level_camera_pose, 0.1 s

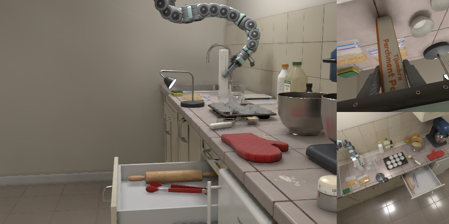R 344 172 2423, -70 70 -10, 14 0 -99, 47. Base. Camera 1236, 0 16 99, 100 1 0
R586543856430570490514500401047 B500500500

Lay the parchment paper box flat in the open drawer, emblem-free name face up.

R586543856430570490514500401044
